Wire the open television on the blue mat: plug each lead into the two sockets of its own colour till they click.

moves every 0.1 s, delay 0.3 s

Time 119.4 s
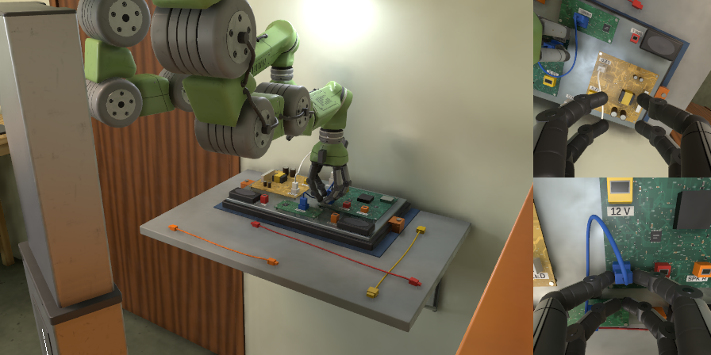C522 R540637554497600495584500446018t518484644i518518645m482508646r482491645e508562489 L512604585500600500403500523032t518524646i518476646m482476646r482524646e453562538

R499490498512500493500t500502501i500498501
R499491498511501494500r500499500
R499495499506501496500t500502500i500499500r500499500
R500498499502500498500t500501500
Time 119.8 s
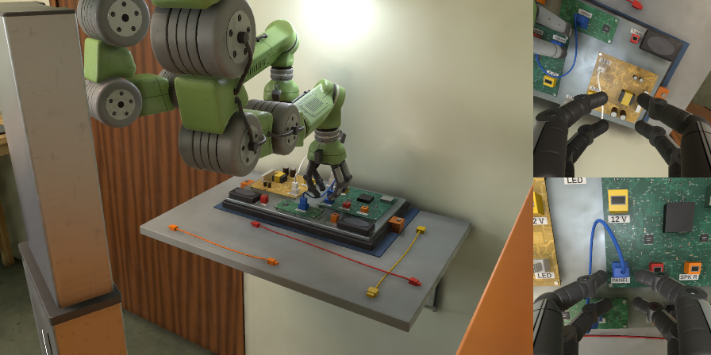C522 R541633553507599510584500445029t518477646i518522646m482520646r482480646e502568479 L512604585500600500403500523032t518524646i518476646m482476646r482524646e453562538

R500499500
hold
hold
hold
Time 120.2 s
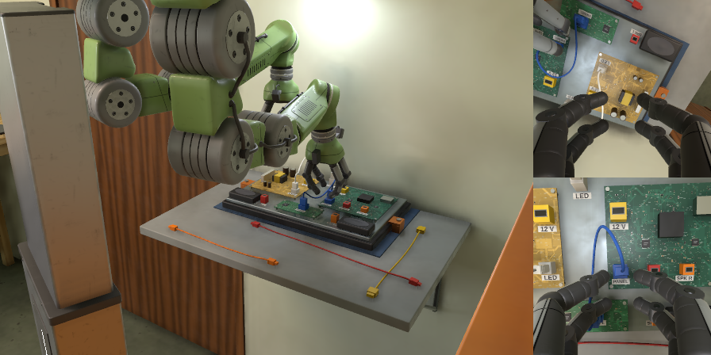C522 R541631553512598518583500445026t518479646i518521647m482521646r482479646e499571473 L512604585500600500403500523032t518524646i518476646m482476646r482524646e453562538

hold
R500500498
R500500498
hold
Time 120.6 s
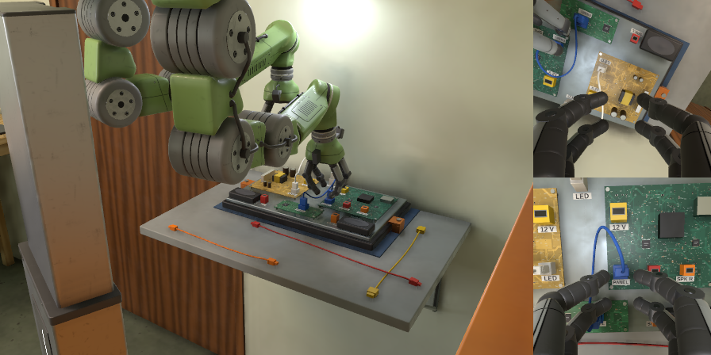C522 R541631554512598518583500445026t518479646i518521647m482521646r482479646e499571473 L512604585500600500403500523032t518524646i518476646m482476646r482524646e453562538

hold
R499501499t500504500i500496500m500496500r500504500
R498503500t500505500i500495500
Ri500495500m500496500r500504500
R500501499t500505500i500495500m500496500r500504500
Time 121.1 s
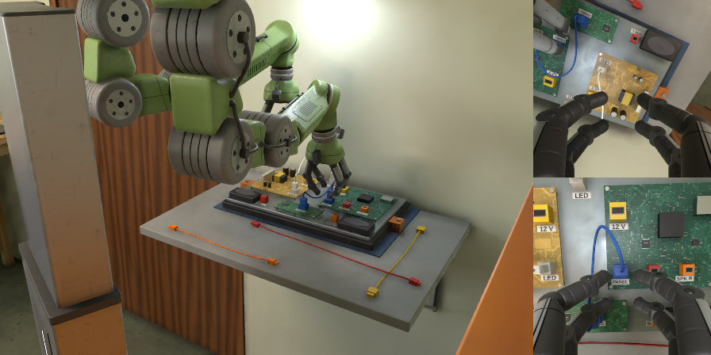C522 R541631553512598518583500445026t518479646i518521647m482521646r482479646e499571473 L512604585500600500403500523032t518524646i518476646m482476646r482524646e453562538

Rt500505500i500495500m500496500r500504500
Ri500495500m500496500r500504500
R499500499t500503500i500496500m500496500r500505500
R499501499t500502500m500496500
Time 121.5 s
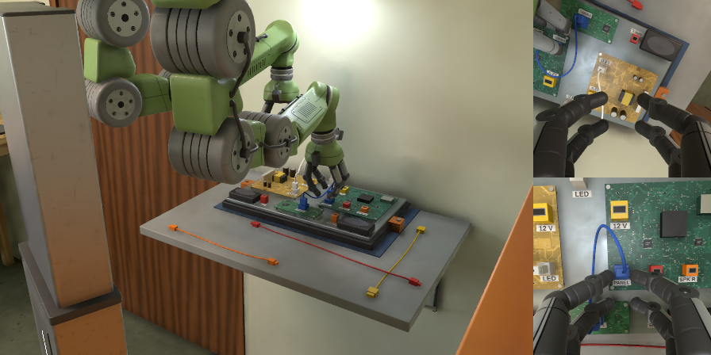C522 R541632554512598518583500445015t518485646i518516647m482517646r482484646e499571473 L512604585500600500403500523032t518524646i518476646m482476646r482524646e453562538

R499503498t500508497i500489495m500490496r500511496
R499505497t500515492i500477488m500479489r500521489
R499507497t500518491i500473485m500477487r500523487
R498509496
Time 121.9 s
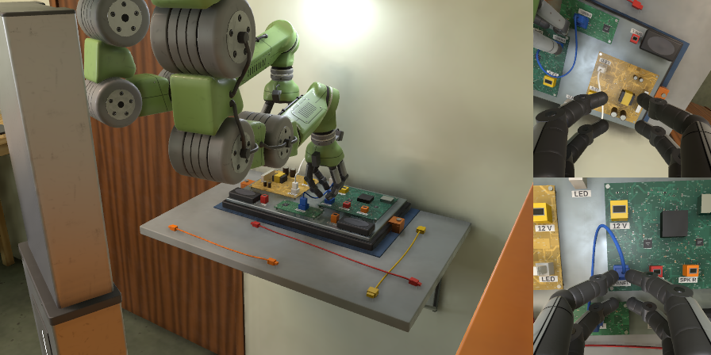C522 R541633554512598518583500445006t518489646i518511647m482512646r482489646e499572473 L512604585500600500403500523032t518524646i518476646m482476646r482524646e453562538

R498511496t500516492i500475487m500482491r500518490
R498513496
R498514496i500476488r500517491
R498514496t500515493m500483491
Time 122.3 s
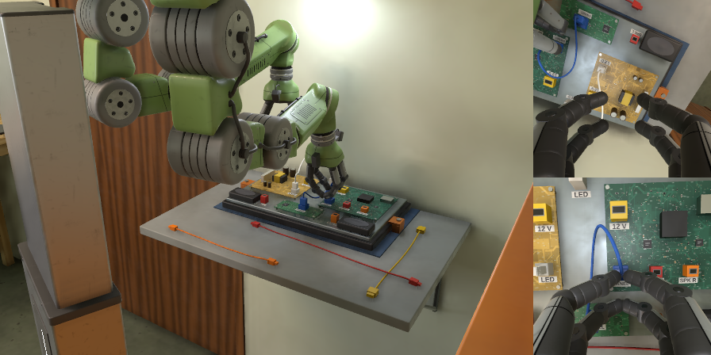C522 R541633554513597519583500445002t519492645i518509646m482505643r482495643e499572472 L511603585500600500403500523032t518524646i518476646m482476646r482524646e453562538

Ri500477488
Rm500484492r500516492
hold
hold
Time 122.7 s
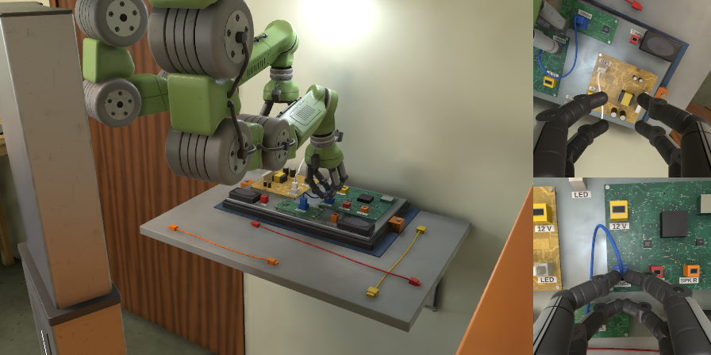C522 R541633554513597520583500444002t519492645i518509646m482505643r482495644e499573472 L511603585500600500403500523032t518524646i518476646m482476646r482524646e454562538

R498515495t500514493i500478489m500485492
R498516495r500515492
R498517495t500514494i500479490m500485493
R499515497t500515493i500478489m500484492r500517491
Rt500516492i500476488m500483491
hold
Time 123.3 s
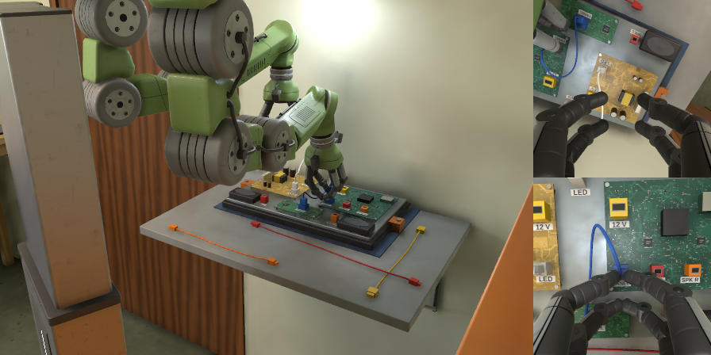C522 R540634553513597520583500445002t519491645i518509645m482505644r482495644e498573472 L511603585500600500403500523032t518524646i518476646m482476646r482524646e454562539

R499515497t500516493i500477489
hold
R499514497t500515493m500484491 Lt500498500i500502500m500502500r500498500
R499508498t500509496i500485493m500491495r500509495 Lt500497499i500506498m500506498r500494498
R500501499t500497499i500500498m500505500r500495500 Lt500487496i500520493m500520493r500480493
R500500500t500488501i500511501m500515503r500485503 Lt500498499i500504499m500504499r500496499
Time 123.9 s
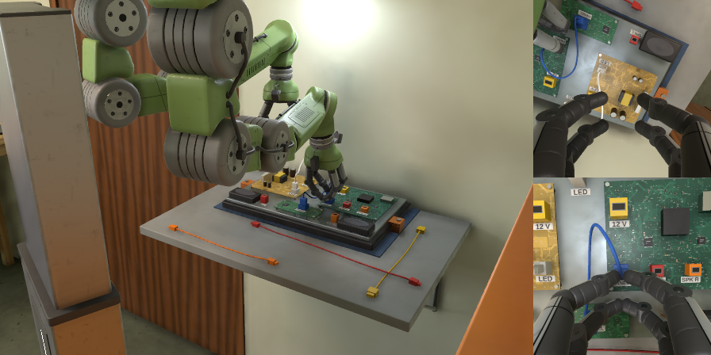C522 R540634553514597521583500445002t519491645i518509645m482505644r482495644e498573471 L511603585500600500403500523032t518524646i518476646m482476646r482524646e454562538

R500497499t500487502i500514502m500515503r500485503 Lt500490497i500513496m500513496r500487496
R499487496499498501500t500486502 Lt500506503i500490504m500490504r500510504
R499475493498496501500t500495501i500506501
R500463489496493502500t500499500i500501500
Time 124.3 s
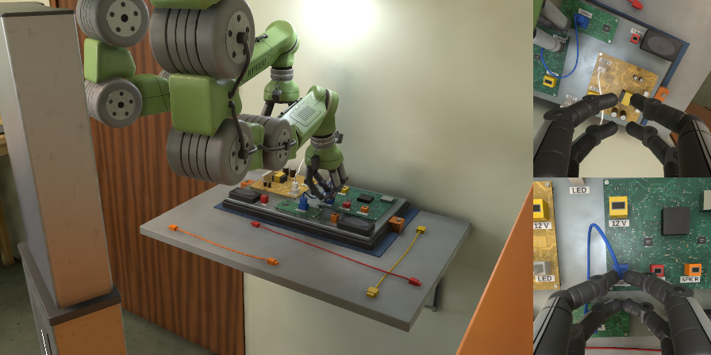C522 R541634553512597519583500445005t519489644i518510644m482510644r482490644e499573472 L512604585500600500403500523011t518515644i518489643m482489643r482511643e454562539

R503455486494491503500t500502500 Lm500495501
R507452483493488504500
R509454480491485504500
R512458476488482504500
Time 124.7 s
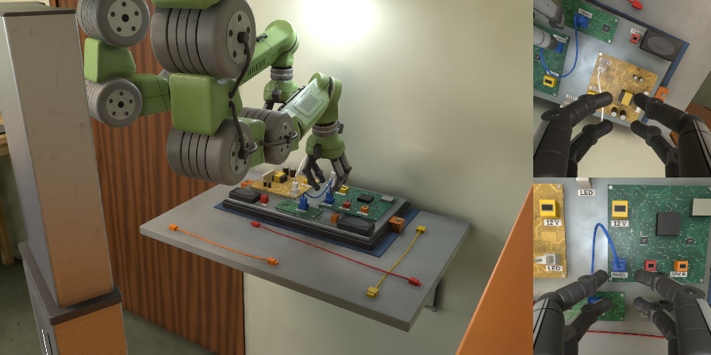C522 R540625551510598516586500450029t519477647i518522647m482521646r482479647e499568472 L512603585500600500403500523024t518521647i518480646m482481646r482520646e453562538

R514464474487480504500
R516471472486479504500
R516480471486479502500
R518491469486479501500
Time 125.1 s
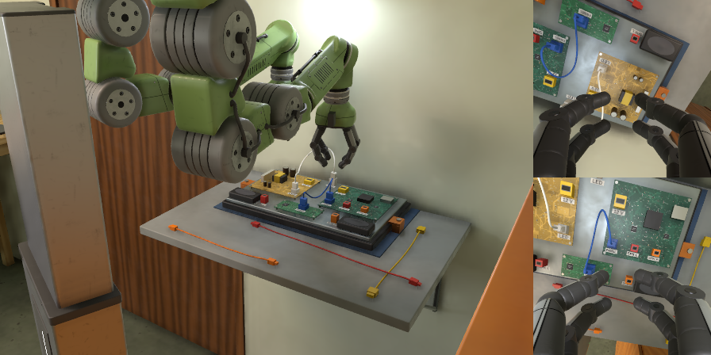C522 R544606543502600505595499469027t519478647i518522647m482521646r482479647e504557474 L512604585500600500403500523026t518521647i518479647m482479647r482521647e453562538

R519502467487480500500
R518517467491487500500
R516530469495494500500
R512535476
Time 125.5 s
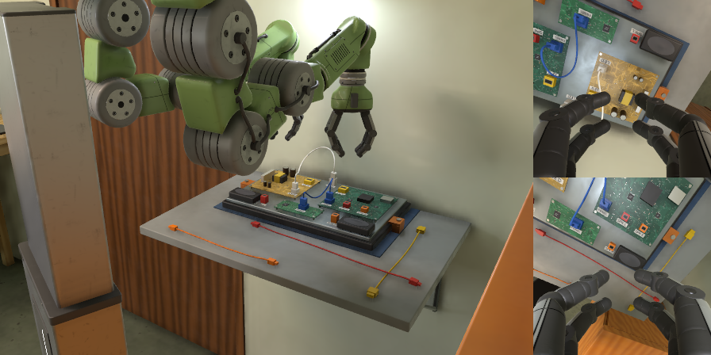C522 R551597530500599485600500500027t519478647i518522647m482521646r482479647e508548476 L512604585500600500403500523026t518521647i518479647m482479647r482521647e453562538

R508532484
R504526490500500499500
R501519495
R499510498
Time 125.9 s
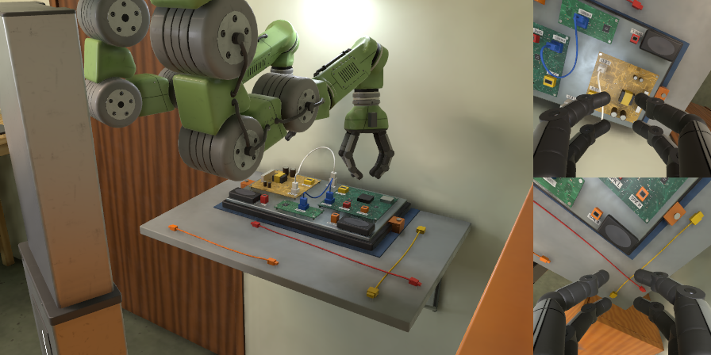C522 R558608518502597477599501513027t519478647i518522647m482521646r482479647e509555472 L512604585500600500403500523026t518521647i518479647m482479647r482521647e453562538

hold
hold
hold
hold
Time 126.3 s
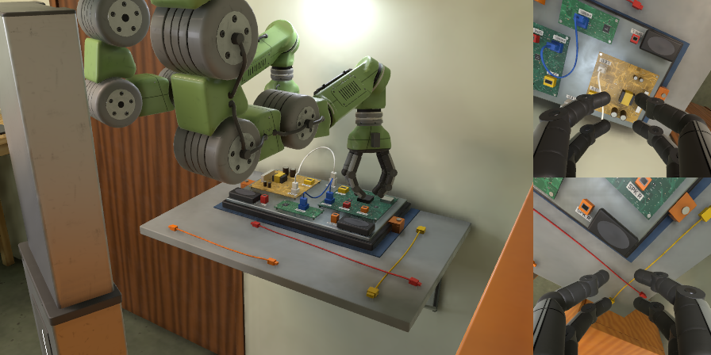C522 R559617515503597477599500513027t519478647i518522647m482521646r482479647e509561470 L512604585500600500403500523026t518521647i518479647m482479647r482521647e453562538

hold
L498498497
hold
hold
hold
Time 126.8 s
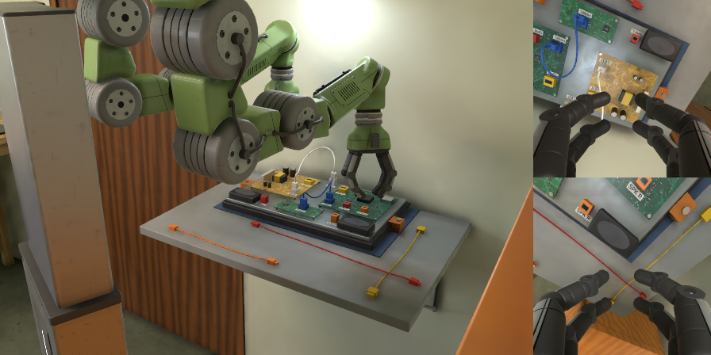C522 R559617515503597477599500513027t519478647i518522647m482521646r482479647e509561470 L512604585500600500403500523026t518521647i518479647m482479647r482521647e453562538

R507504487499496500500
R514509475498492499500
R518512465494486498500
R518513460489481497500
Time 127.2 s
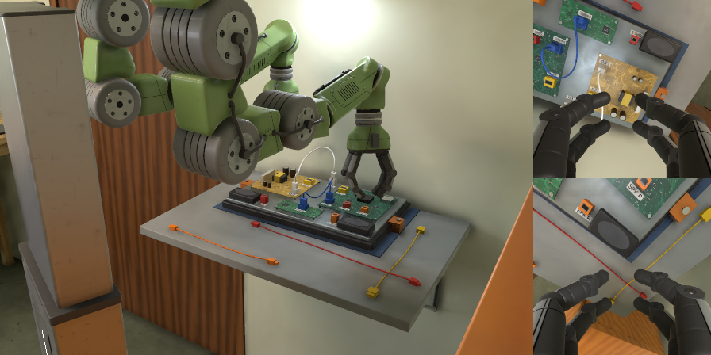C522 R560617515503597477599500514027t519478647i518522647m482521646r482479647e509561470 L511603584500600500403500523026t518521647i518479647m482479647r482521647e453562538

R517513459487479496500
R516512462487479494500
R515514464488479493500
R514516467488479492500
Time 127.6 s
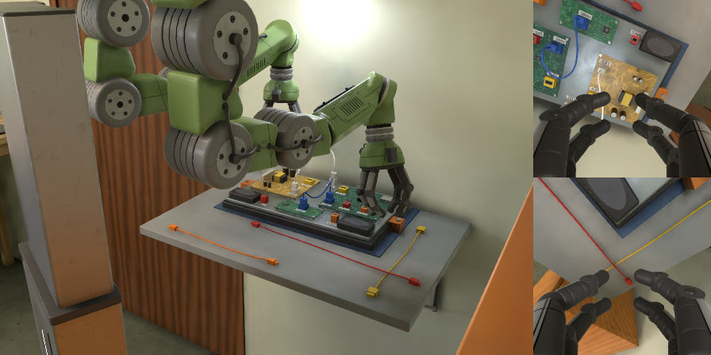C522 R568622500512594468593500536027t519478647i518522647m482521646r482479647e508568464 L511603584500600500403500523026t518521647i518479647m482479647r482521647e453562538

R511517472490481492500
R508518478492484493500
R505517485494488494500
R503515491496491495500
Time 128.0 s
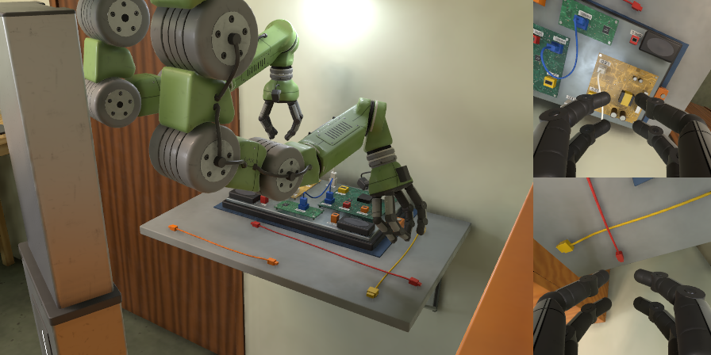C522 R575628485532585459578500562027t519478647i518522647m482521646r482479647e502579456 L511603584500600500403500523026t518521647i518479647m482479647r482521647e453562538

R501509496498495497500
hold
hold
hold
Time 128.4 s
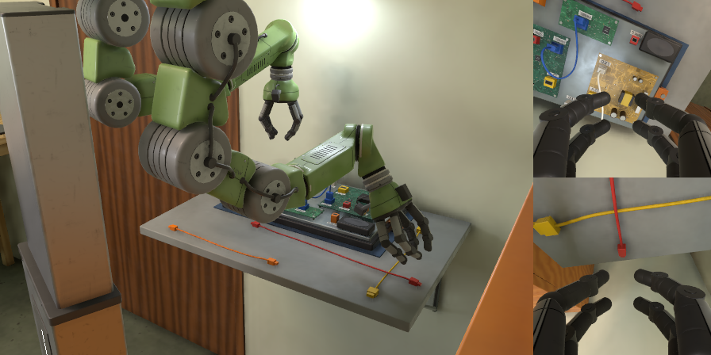C522 R578635479545579459567500574027t519478647i518522647m482521646r482479647e496586450 L511603584500600500403500523026t518521647i518479647m482479647r482521647e453562538

hold
R499504498497499497500
R500510498494498493500
R500515499491498489500
R500516499489497486500
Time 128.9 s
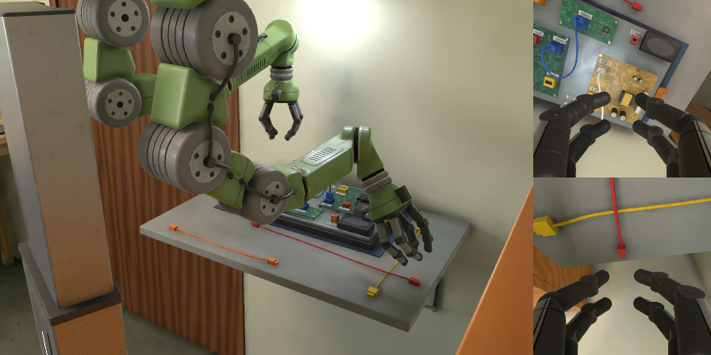C522 R578635479546579459567500575027t519478647i518522647m482521646r482479647e495587449 L511603584500600500403500523026t518521647i518479647m482479647r482521647e453562538

R500514499490497487500
R499513499492497490500
R499512499495498493500
R499511499497499495500
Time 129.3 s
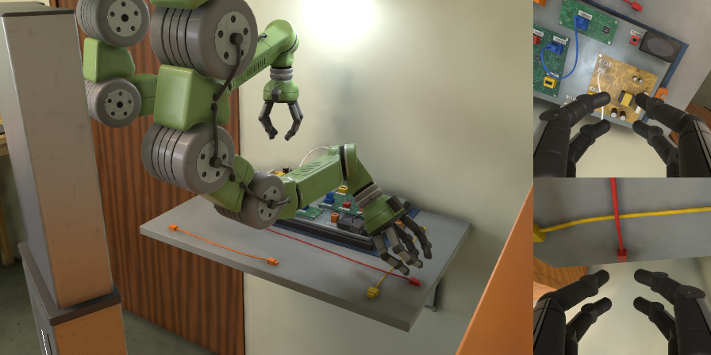C522 R578641479558565451564500577027t519478647i518522647m482521646r482479647e493590450 L511603584500600500403500523026t518521647i518479647m482479647r482521647e453562538

R500507499
R500505499
R500502498500500500500
R499500499
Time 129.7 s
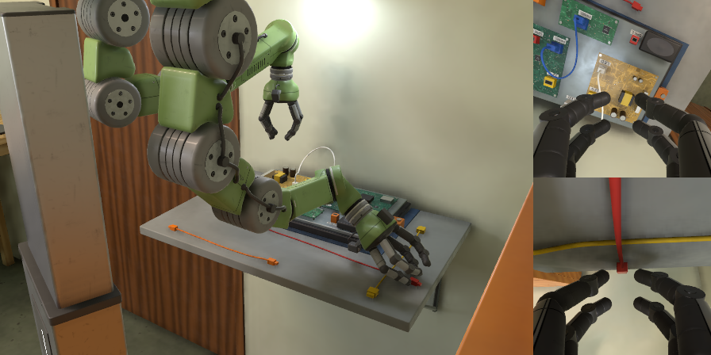C522 R579646479566554447562500578027t519478647i518522647m482521646r482479647e493592451 L511603584500600500403500523026t518521647i518479647m482479647r482521647e453562538

hold
hold
hold
hold
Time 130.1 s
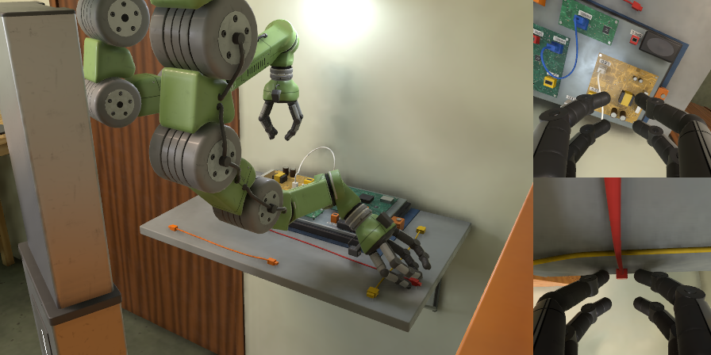C522 R579647478566553447562500578027t519478647i518522647m482521646r482479647e493593451 L511603584500600500403500523026t518521647i518479647m482479647r482521647e453562538

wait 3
R499499500500501500500t500505500i500495500m500495500r500505500
R498499501500502500500
R498499501500502500500t500505500i500495500m500495500r500505500
R499500500t500505500i500495500m500495500r500505500
Rt500505500i500495500m500495500r500505500
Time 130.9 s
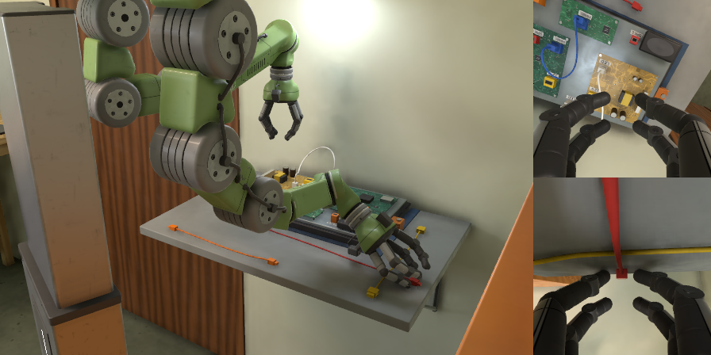C522 R578647479566553447563500578023t519481647i518520647m482519647r482481647e493593452 L511603584500600500403500523026t518521647i518479647m482479647r482521647e453562538

Rt500505500i500495500m500495500r500505500
Rt500505500i500494500m500495500r500505500
Rt500501500i500499500m500495500r500505500
Rt500500499m500495500r500506500
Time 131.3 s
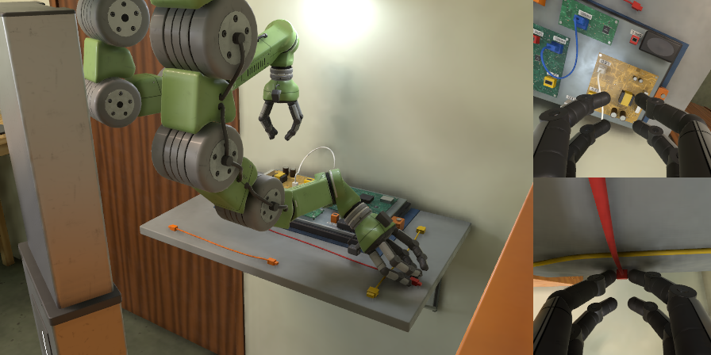C522 R578647479565553446564500577011t519487647i518514647m482513647r482487647e494592453 L511603584500600500403500523026t518521647i518479647m482479647r482521647e453562538

Rm500495500r500506500
Rt500511496i500485494m500489495r500512495
Rt500528485i500462476m500466476r500533476
Rt500538473i500449457m500454457r500546456
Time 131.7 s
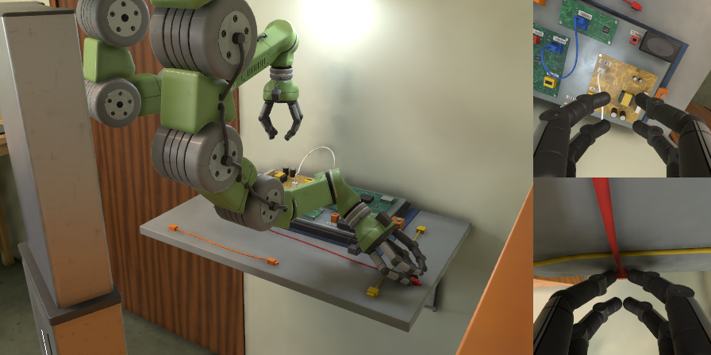C522 R578647479565553446564500577010t519487647i518514648m482508647r482493647e494592453 L511603584500600500403500523026t518521647i518479647m482479647r482521647e453562538

Rt500538472i500448454m500454456r500546455
Rt500538471i500447452m500453455r500546454
R500496499502500501500i500447451m500453454 L503501495501500500500
R501492498504500503500t500538471i500446450m500453453r500547452 L506503491502499500500
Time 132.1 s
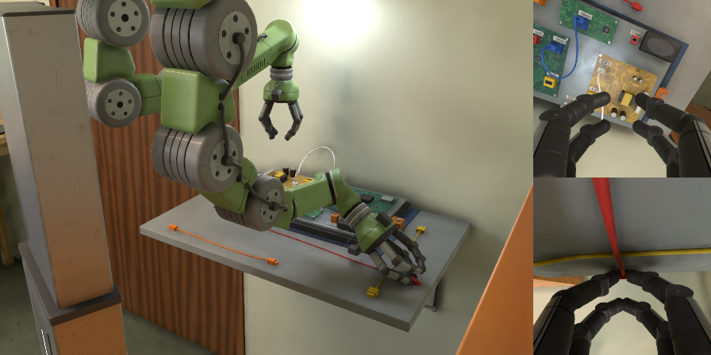C522 R578647479565553446564500577005t519491646i518512647m482505645r482496645e494592453 L511603584500600500403500523026t518521647i518479647m482479647r482521647e453562538

R502486496506500507500t500539470i500446448m500452452r500547451 L506506484503497500500
R505480495509500511500i500445447m500452451r500548450 L504509476505495499500
R510475491513500516500t499540468i500445445m500451449r500548448 L503514465508491499500
R514473487515500519500 L504517457510488499500
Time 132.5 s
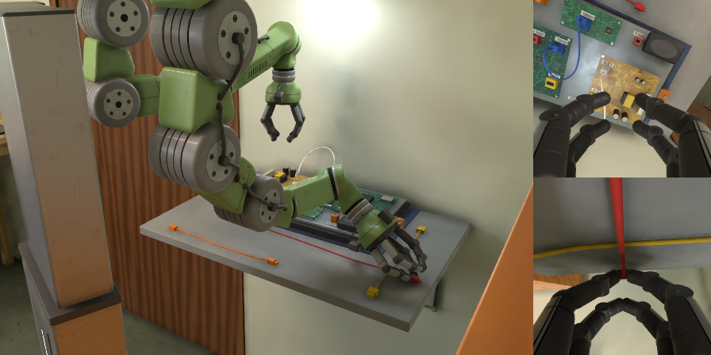C522 R579645479563557448564499577004t519492645i518512646m482505645r482496645e493592452 L513604582500600502402500522026t518521647i518479647m482479647r482521647e453562537

R516473483516500520500 L504517454511486499500
R516476479517501520500 L505517453512485499500
R512479473517504520500t501539469 L505518454513485500500
R505483466517506520500 L505518455513484501500
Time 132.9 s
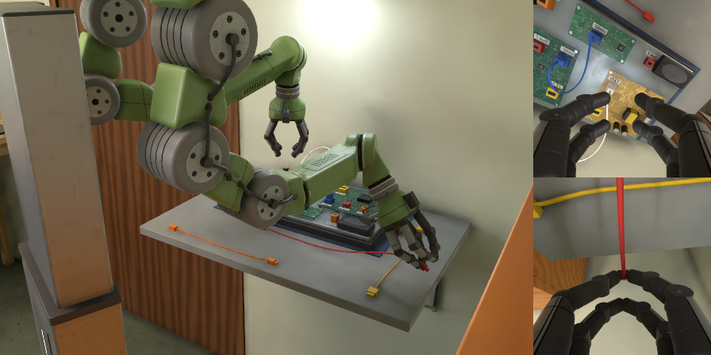C522 R583635475547580462564500577004t518492645i518512646m482505645r482496645e495588448 L515611567500599515400499508026t518521647i518479647m482479647r482521647e448568528

R496486463517508519500 L505518457512484502500
R488489461517510518500 L505517458512485502500
R482492464517511517500e506492482 L505518460511485503500
R477494468518512516500 L505518462511485503500
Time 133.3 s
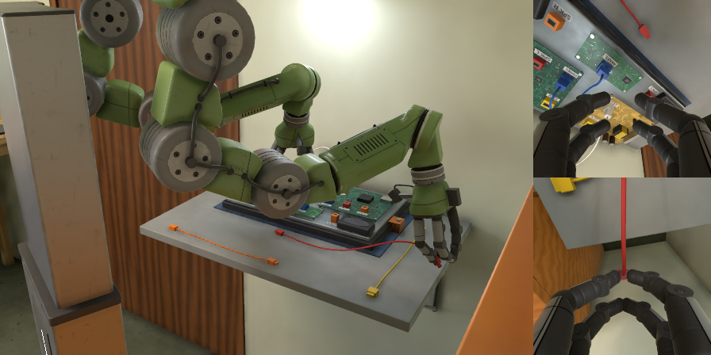C522 R586628463519597483568500573004t519492645i518512646m482505645r482496645e503581445 L517618548494594533401499484026t518521647i518479647m482479647r482521647e445571519

R474497476519511516500 L506518465510486503500
R473499484519509515500 L506519468509487504500
R476501493517507514500 L505518474507489504500
R481502499515505512500 L504515480505492502500
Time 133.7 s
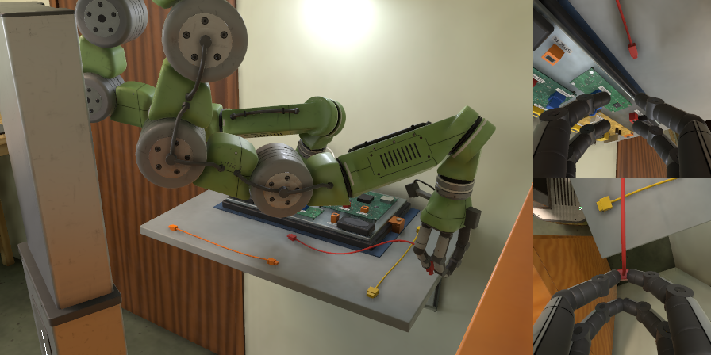C522 R578624449494599509579499561004t519492645i518512646m482505645r482496645e506576437 L520626532481586547407499463026t518521647i518479647m482479647r482521647e453570513

R488502502512503509500 L503512486503494501500
R493501502509501506500 L501509491502496501500
R496500502505500503500 L499504496
hold
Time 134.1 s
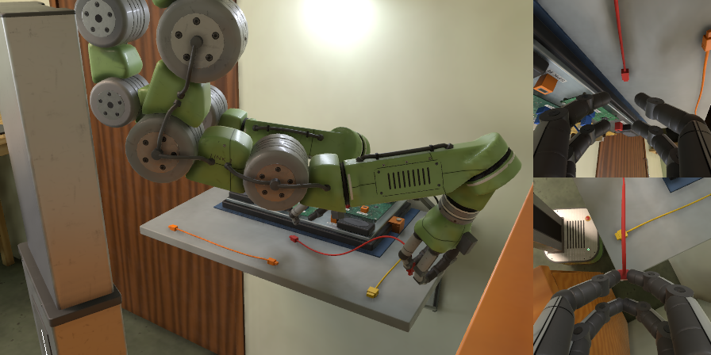C522 R569625446479592534585500553004t519492645i518512646m482505645r482496645e505571432 L522633521469580552414499449026t518521647i518479647m482479647r482521647e467567506

hold
hold
hold
hold
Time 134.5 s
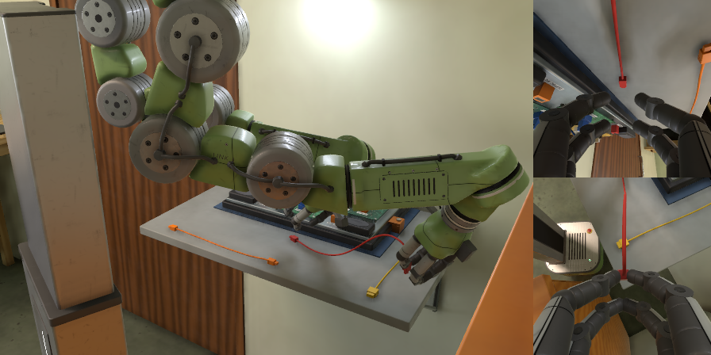C522 R568625447475588540585500553004t519492645i518512646m482505645r482496645e506569430 L522635519467579552415499447026t518521647i518479647m482479647r482521647e470566504

hold
R498499501 L499500502
R498499501
hold
Rt500539470i500444444
